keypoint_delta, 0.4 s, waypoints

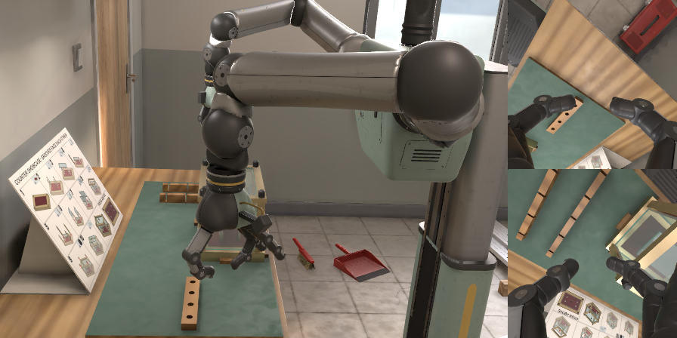R -96 414 1526, 0 100 -1, 71 0 -71, 30, tips 0 -25 145, 23 98 133, 0 23 147, -23 103 129. L -28 436 775, 0 100 1, -78 0 -62, 34, tips 0 27 129, 23 -102 129, 0 -25 131, -23 -100 131. Base. Camera 656, 2 32 95, 100 -5 0

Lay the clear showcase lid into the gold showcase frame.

R475504582489499498507501507t500499500i500506494m500500500r500500500 L500500500503500503496500498t500500500i500500500m500500500r500496496 B500500500
